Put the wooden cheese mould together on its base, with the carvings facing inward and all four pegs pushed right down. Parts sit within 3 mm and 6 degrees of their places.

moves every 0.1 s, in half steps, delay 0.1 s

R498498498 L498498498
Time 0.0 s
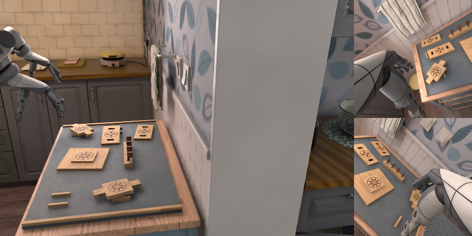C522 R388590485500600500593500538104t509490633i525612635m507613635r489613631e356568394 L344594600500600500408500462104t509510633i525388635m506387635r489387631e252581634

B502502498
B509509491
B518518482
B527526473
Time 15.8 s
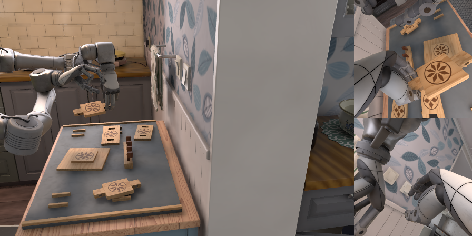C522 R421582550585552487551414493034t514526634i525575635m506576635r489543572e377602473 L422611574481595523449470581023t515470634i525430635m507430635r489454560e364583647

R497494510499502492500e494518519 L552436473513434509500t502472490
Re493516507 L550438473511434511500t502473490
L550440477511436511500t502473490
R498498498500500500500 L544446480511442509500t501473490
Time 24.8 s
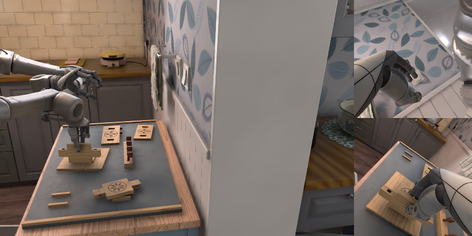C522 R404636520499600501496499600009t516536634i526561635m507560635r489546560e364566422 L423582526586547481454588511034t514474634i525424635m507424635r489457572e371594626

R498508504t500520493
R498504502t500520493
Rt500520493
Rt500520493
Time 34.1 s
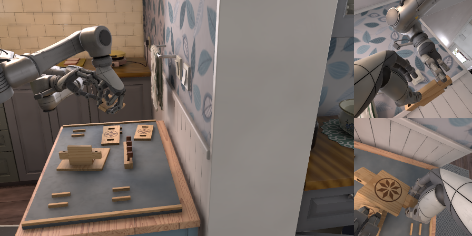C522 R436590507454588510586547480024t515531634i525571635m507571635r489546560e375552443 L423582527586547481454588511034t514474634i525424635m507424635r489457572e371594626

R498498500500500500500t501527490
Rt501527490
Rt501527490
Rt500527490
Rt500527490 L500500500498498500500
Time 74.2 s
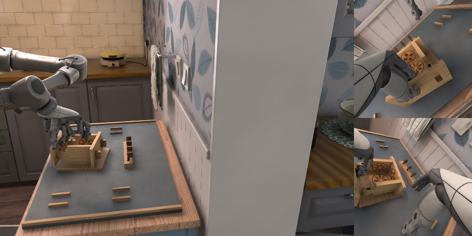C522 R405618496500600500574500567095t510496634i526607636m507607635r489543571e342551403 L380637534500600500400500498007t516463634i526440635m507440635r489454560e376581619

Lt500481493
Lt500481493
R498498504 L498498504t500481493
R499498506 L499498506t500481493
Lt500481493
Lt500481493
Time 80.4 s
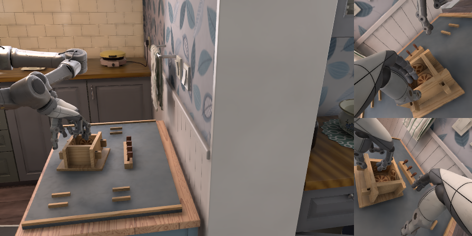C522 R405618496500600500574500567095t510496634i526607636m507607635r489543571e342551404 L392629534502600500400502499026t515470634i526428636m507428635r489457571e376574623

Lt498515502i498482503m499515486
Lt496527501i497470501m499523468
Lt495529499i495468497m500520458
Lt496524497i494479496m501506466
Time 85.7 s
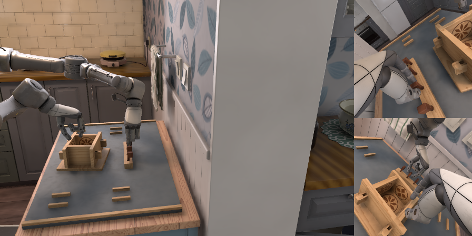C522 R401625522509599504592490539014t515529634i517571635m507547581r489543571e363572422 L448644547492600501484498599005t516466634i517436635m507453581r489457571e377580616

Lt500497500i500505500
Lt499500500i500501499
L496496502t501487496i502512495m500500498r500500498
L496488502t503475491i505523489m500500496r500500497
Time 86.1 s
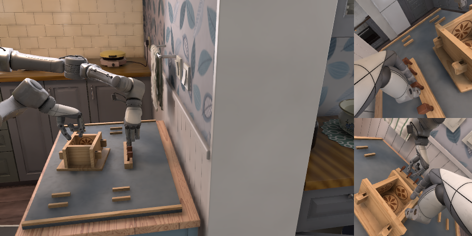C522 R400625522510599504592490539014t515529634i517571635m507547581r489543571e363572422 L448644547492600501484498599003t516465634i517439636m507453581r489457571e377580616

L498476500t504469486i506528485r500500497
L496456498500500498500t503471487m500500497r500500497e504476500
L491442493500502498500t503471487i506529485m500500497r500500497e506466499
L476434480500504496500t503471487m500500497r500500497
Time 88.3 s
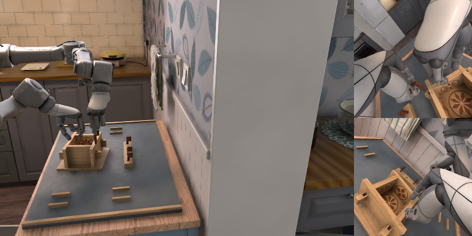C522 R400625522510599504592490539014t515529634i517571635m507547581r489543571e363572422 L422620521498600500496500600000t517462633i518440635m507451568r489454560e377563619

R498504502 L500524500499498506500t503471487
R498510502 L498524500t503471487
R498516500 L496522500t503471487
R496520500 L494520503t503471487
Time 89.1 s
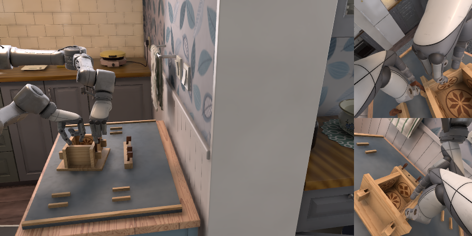C522 R400631522509599504592490539014t515529634i517571635m507547581r489543571e363576422 L422628520495600499495501600000t517462633i518440635m507451568r489454560e377569619

R500510500t500500501 L496516502t503471487
Rt500499501 L498516500502500500500t503471487
Lt503471487
L496512502500500500500t503471487
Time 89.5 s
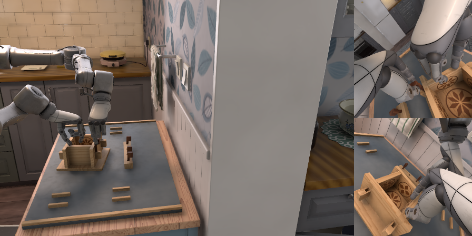C522 R400631522509599504592490539012t515531634i517571635m507547581r489543571e363577422 L422629520498600499495501600000t517461633i517440635m507451568r489454560e377569619

Rt500498501 Lt503472487
Lt503472487
R500510500 Lt503471487
Rt500498501 L498510502t503471487
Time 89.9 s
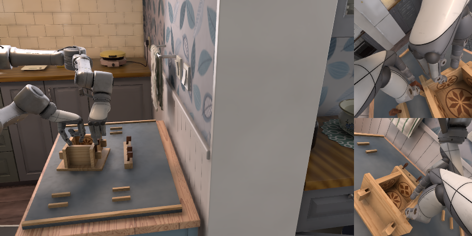C522 R400631522509600504592490539013t515531634i517571635m507547581r489543571e363576422 L422629520498600499495501600000t517462633i517440635m507451568r489454560e377569619

L498512502t503471488
Rt500497501 L498514502t503471488
L498516502t503471487
L498518502t503471487
Rt499496501 L496520502t503471487
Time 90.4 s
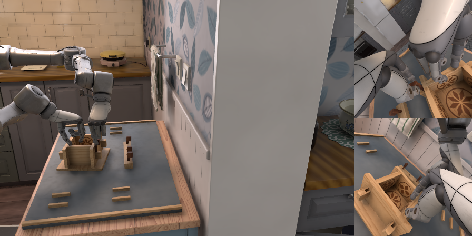C522 R400631522509599504592490539013t515531634i517571635m507547581r489543571e363576422 L422630520498600499495501600000t517462633i518440635m507451568r489454560e377570619

Lt503472488
Lt503472488
Lt503472488
Lt503472488
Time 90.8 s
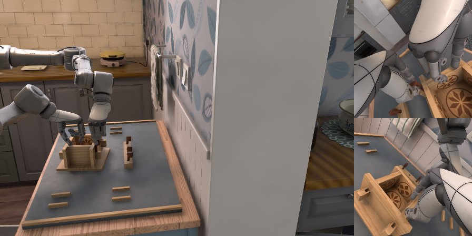C522 R400631522509599504592490539013t515530634i517571635m507547581r489543571e363576422 L422630520498600499495501600000t517461633i518440635m507451568r489454560e377570619

Lt503472488
Rt499496501 L496512502t503472488
L496510502t502480493i504521491
L498504502t500494498i501507498
Rt499496500 L498500502t500500499i500499500
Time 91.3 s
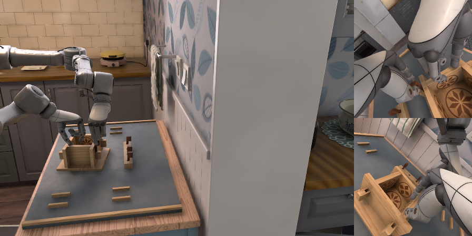C522 R400631523509600504592490539013t515530634i517571635m507547581r489543571e363576422 L422630520498600499495501600000t517462633i517440635m507451568r489454560e377570619

L498498502t500501500
L498496502
Rt499496501 Li500500499
L498494502t500502500i500497500
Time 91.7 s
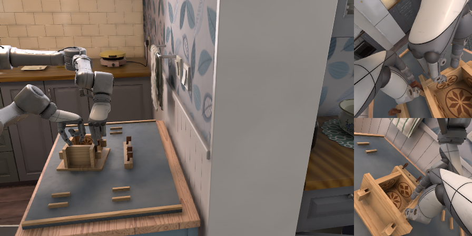C522 R400631523509600504592490539014t515529634i517571635m507547581r489543571e363576422 L422630520497600499495501600003t516464633i517438635m507451568r489454560e377570619

L498488502t499503500i499497500
L496478502
L496470500502502498500t500501500i499497500m500499503r500502504
L494468501m500502507r500501506
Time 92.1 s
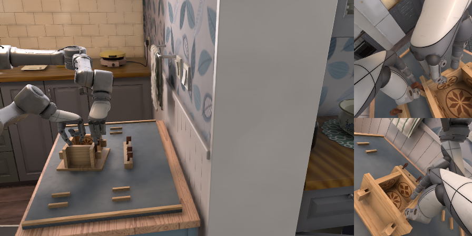C522 R400631523509600504592490539014t515530634i517571635m507547581r489543571e363576422 L422628521498600499495501600007t516467633i517435635m507451568r489454560e377569620

L494472499502502498500i500497500m500504507r500501506e502482498
L494482501500502498500t500501501m500501506r500501506e502484498
L496492502500502498500m500499504r500501505e502492498
L498496502m500499504
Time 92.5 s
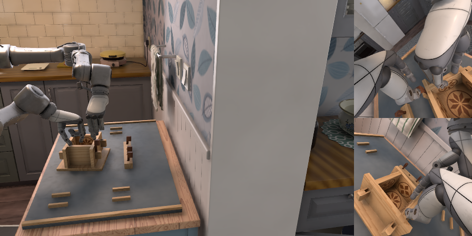C522 R400631522509600504592490539013t515530634i517571635m507547581r489543571e363576422 L421622520499600500496500600008t516467634i517431635m507454576r489456568e377565620

Lr500500502
Rt499496502
hold
hold
L500500500
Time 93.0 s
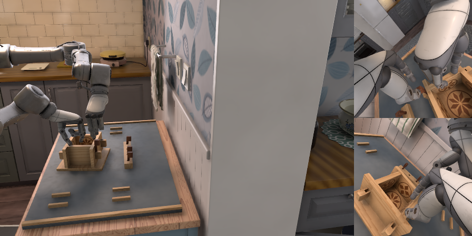C522 R400631523509600504592490539013t515530635i517571635m507547581r489543571e363576422 L421622520500600500497500600009t516468634i517431635m507453580r489456571e377564620

hold
Rt499495500
L500500502
hold
Li499499500
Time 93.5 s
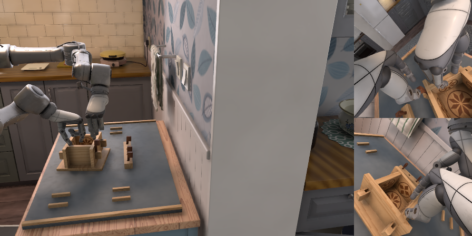C522 R400631523509600504592490539013t515530634i517571635m507547581r489543571e363576422 L421622520500600500497500600009t516468634i517431635m507453580r489456571e377564620

Lt501496500i500502500
Lt501495500i500503500
Lt501495500i500504500
Lt501496500i500504500
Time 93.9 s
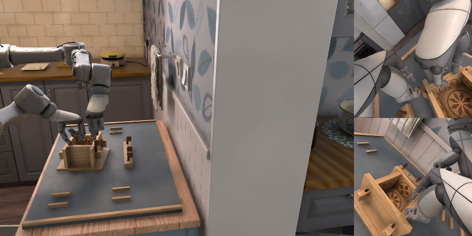C522 R400631523509600504592490539014t515530634i517571635m507547581r489543571e363576422 L421622520500600500497500600004t516464634i517433635m507453580r489456571e377564620

Lt501496500i501504500
Lt501496500i501504500
Lt501496500i501504500
Lt501496500i500504500
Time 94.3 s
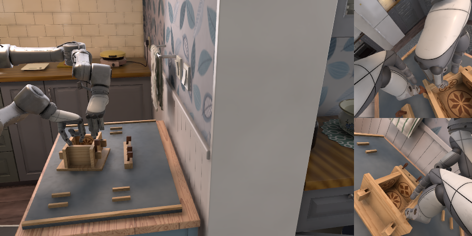C522 R400631523509600504592490539014t515530634i517571635m507547581r489543571e363576422 L421622520500600500497500600000t517459634i518438635m507453580r489456571e377564620

Lt501496500i500504500
Li500504500
L498500502t500500499
L498502502t501490497i502510497m500500499r500500499
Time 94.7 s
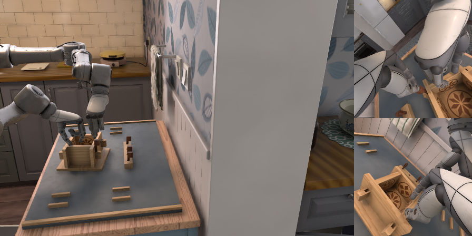C522 R400631523509600504592490539014t515530634i517571635m507547581r489543571e363576422 L421622520500600500497500600000t517456635i518442636m507453580r489456571e377564620

L498506502t502479492i504520491m500500497r500500497
L498510500t503478492i504520491m500500496r500500497
L498514500t502489496i502511496r500500497
L498518502t501498499i501502499m500500497r500500497
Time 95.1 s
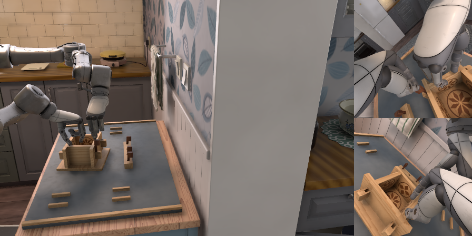C522 R400631523509600504592490539013t515530634i517571635m507547581r489543571e363576422 L421624520500600500497500600000t518454634i518444635m507453576r489456568e377565620

L498520504m500500497r500500497
L496524504i501502499m500500497r500500497
L496532504t501493497i501508497r500499499
L496540504t501493497i501510496m500500501
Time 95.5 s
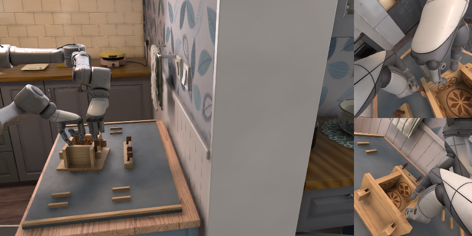C522 R400631522509599504592490539013t515530634i517571635m507547581r489543571e363576422 L421626521500600499497501600000t518453633i518441636m507453573r489456565e377567620

L498546504t502492497i502512496
L498546504t502490497i502512496
Rt499494502 L498544504t502488496i502513495
L496544504t501487496i502515494
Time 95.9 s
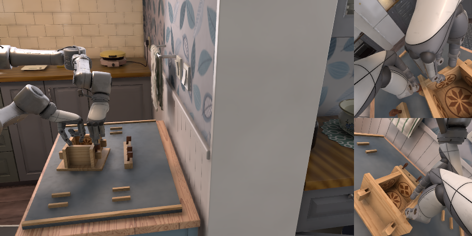C522 R400631522509599504592490539013t515530634i517571635m507547581r489543571e363577422 L421631521500600499497501600000t518453633i518442636m507453574r489455565e377570620

L496540502t501486495i502516494m500500499
Rt499494501 L496536502t501484494i502517493
L498536504t502483494i503518493
Lt502482493i504519492m500500499r500500499
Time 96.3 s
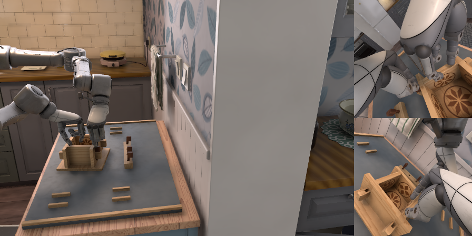C522 R400631522509599504592490539012t515531635i517571635m507547581r489543571e363576422 L421633521501600499497501600000t518453633i518443635m507453573r489455565e377571620

Rt499493501 Lt502481492i503520491
L498536504t502480492i502520491
Lt502478491i504521490m500499499r500499499
Rt499492500 Lt502477491i504522490
Lt503476490i504523489m500500499
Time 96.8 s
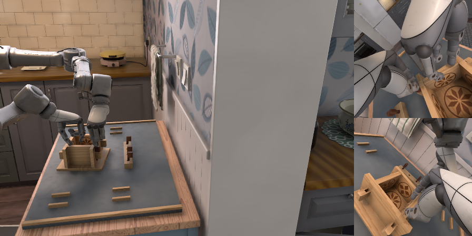C522 R400631523509599504592490539013t515530635i517571635m507547581r489543571e363577422 L421632521501600499497501600000t518454634i518444635m507452572r489455564e377572620

L498534504t503475489m500500499r500500499
L498530504t503474488i505525488m500500498
R500508500 L498520502t503473488i505526487r500500499
R500504500t499493502 L498508502t503472487i505527486
R498496500 L503494508t502477489i504522489m500500501e502488498
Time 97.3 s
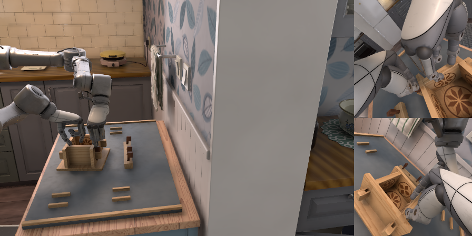C522 R400631523509599504592490539014t515529633i517571635m507547581r489543571e363577422 L421632521500600499497501600000t518454634i518444635m507452570r489454562e377572620

R496486500 L510480517502498502500t500494496i501507496m500501505r500501504
R495476513500506498500 L521478536500494502500t498512500i498489500m500502508r500501506
R495468535500514498500t501502500e532490539 L532486559500492502500t497517501i498486500m499501508r500501506
R496474563500524498500t501505499e556496581 L546502582500490504500i498487501m500500502r500501505
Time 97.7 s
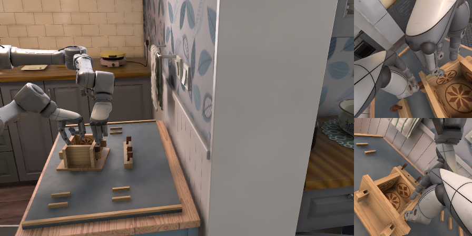C522 R401629523509599504592490537020t514523635i517571635m507547581r489543571e364575423 L424630524499600500495500600000t518456633i518441635m507453575r489455566e376569621

R496484589500534500500t501506499 L557514593501490506500m500500502
R499494593500538500500 L561522597501488508500m500499502
R498496583498534500500 L559522595501488506500i500499500r500500501
R495498559498524498500 L552518587501488506500e495516509
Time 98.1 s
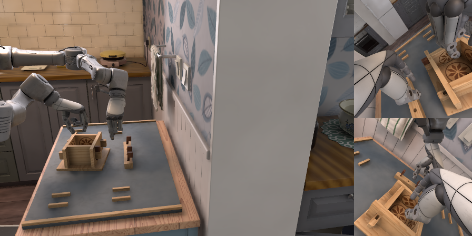C522 R400625538510599502598490517014t515529634i517571635m507547581r489543571e376577444 L435632542495600500488499599013t515470634i516429636m507453579r489456571e375572628

R495498533500512498500 L543514574500490504500e502510498
R495500511500506500500 L531510551500494502500
R498500500500502500500 L519508530502496502500
L509502515
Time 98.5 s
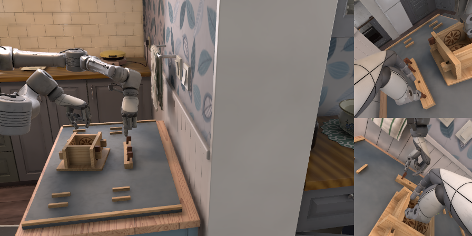C522 R400625547510599500599490505014t515529634i517571635m507547581r489543571e380579457 L444636558491600499481499598014t515471635i516428635m507453580r489456571e374574630

hold
L498498500
R496500500
hold
hold
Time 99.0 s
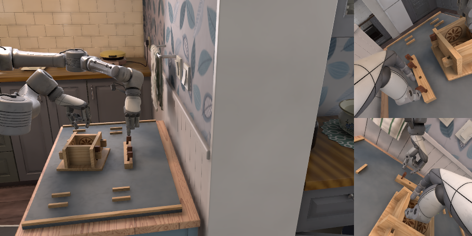C522 R400625547511599500599489505014t515529634i517571635m507547581r489543571e380579457 L446636560490600500480498598014t515471635i516428635m507453580r489456571e374574629

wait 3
R498500496 L496498498
hold
L496498498
hold
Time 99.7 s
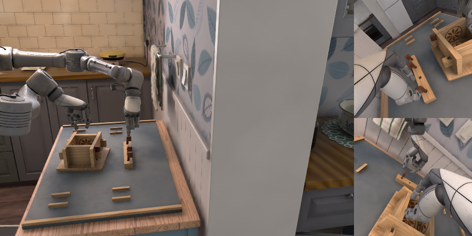C522 R400625546511599500599489505014t515529634i517571635m507547581r489543571e380579456 L446636560490600500480498598014t515471635i516428635m507453580r489456571e374574629

hold
L496504500498500498500
L496512498498502498500t501497500i500502500
R498498500 L496524498498504498500t501494500i500505500
L498530498500504498500t501494500i500505500
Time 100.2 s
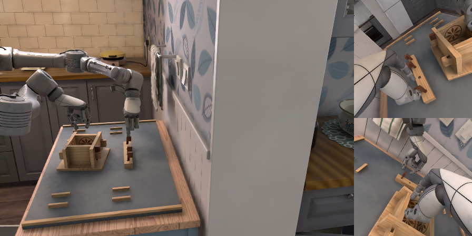C522 R400625546511599500599489505014t515529634i517571635m507547581r489543571e380579456 L446638559491600499481499598012t515469635i516429636m507453580r489456571e374575630

L498528500500504498500t501495500i500505500
L498520500t501495500i501505500
L496512500t501495500i501506500
Lt501495500i501506500
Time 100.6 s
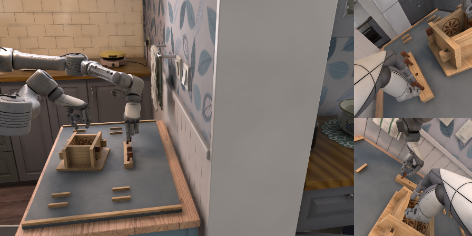C522 R400625546511599500599489505014t515529634i517571635m507547581r489543571e380579457 L446644559492600499483500599002t516462635i517436636m507453580r489456571e374579628

Lt501494498i501507498
Lt502482493i503518492m500500497r500500497
L498498498t503471487i505528486
L498492498t504468485i506530485m500500496r500500497
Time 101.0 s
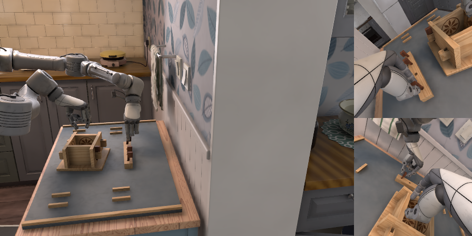C522 R400625546511599500599489505014t515529634i517571635m507547581r489543571e380579457 L446644560492600499483500599000t517460634i517438635m507452579r489456570e373579628

L498478500t504468485i506530485m500500497r500500497
L496462500t504469486m500500497r500500497
L489446495500502498500t503469486m500500497r500500497e502468504
L479434488500504496500t503469486m500500497r500499497
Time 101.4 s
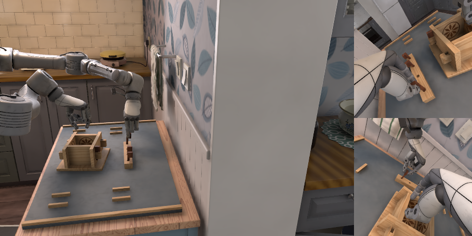C522 R400625546511599500599489505014t515529634i517571635m507547581r489543571e380579457 L445639559492600499484500599000t517460634i517438635m507452575r489456566e373578629

L458432478502508496500t503469485m500500497r500499497
L437438468502512496500t503469485m500500497r500499497
L420448461499512494500t503469486m500500497
L414456458499512494500t503469486m500500497r500499498e491470529
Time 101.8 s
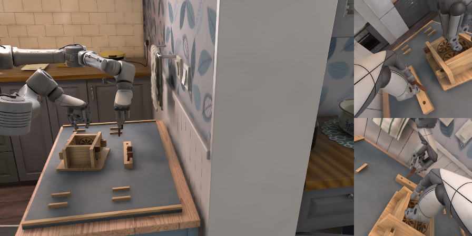C522 R400625546511599500599489505014t515529634i517571635m507547581r489543571e380579456 L436626554496600500490500599000t517460634i517438635m507452571r489455562e372569635

L424466463500510496500t503469486m500499497
L441474469500508498500t503469486r499499499
L462486481500504498500t503469486
L481492490t503469486r500499500
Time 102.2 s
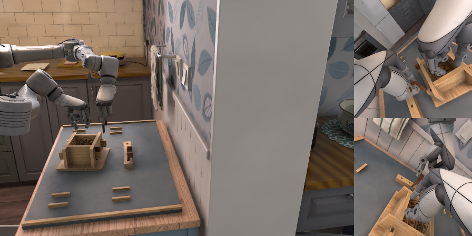C522 R400625546511599500599489505014t515529634i517571635m507547581r489543571e380579456 L422620547500600500496500600000t517460634i517438635m507451568r489454560e370563640

L492496497t503469486
Lt503469486
L496498500500502500500t503469486
Lt503469486
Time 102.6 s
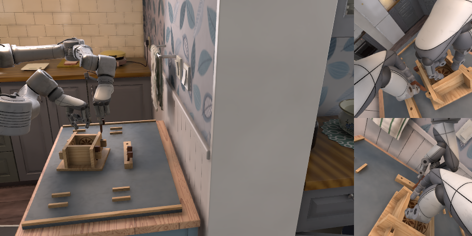C522 R400625546511599500599489505014t515529634i517571635m507547581r489543571e380579456 L421619547500600500496500600000t517460634i517438635m507451568r489453560e369563641

Lt503469486
Lt503469486
L498502500498500502500t503469486
L498504500498498502500t503469486
L498512500498498502500t503469486
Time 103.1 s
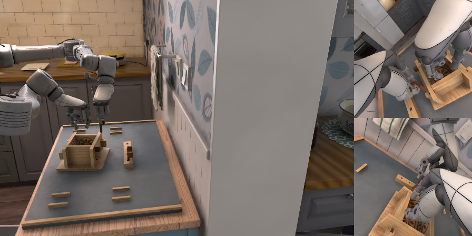C522 R400625546511599500599489505014t515529634i517571635m507547581r489543571e380579456 L421620547499600499497500600000t517460634i517438635m507451568r489453560e369563641

L498518502498498502500t503469486
R498504500 L496524502t503469486
R498508500 L496524500498500502500t503469486
R498516500 L496524498498500500500t503469486
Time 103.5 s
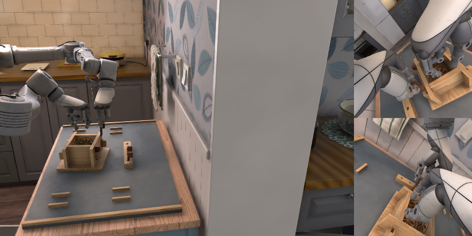C522 R400626546511599500599489505014t515529634i517571635m507547581r489543571e380579457 L421624547498600498496501600000t517460634i517438635m507451568r489453560e369566641

R498520498 L496520498t503469486
R498522498e498510498 L496518500500500496500t503469486
R496520500 L496514500t503469486
R498514500 L494514501502500496500t503469486
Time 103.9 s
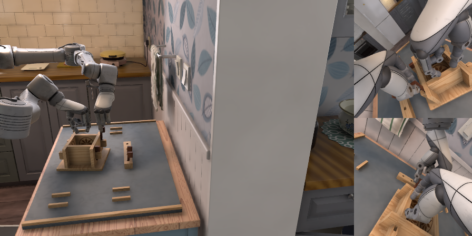C522 R400630546511599500599489505014t515529634i517571635m507547581r489543571e380581456 L421628547499600497496503600000t517460634i517438635m507451568r489453560e369569641

R498510500 L494516501502500496500t503469486e498502502
L496516500t503469486
L498516500500500498500t503469486
R502510500t500498501 Lt503469486
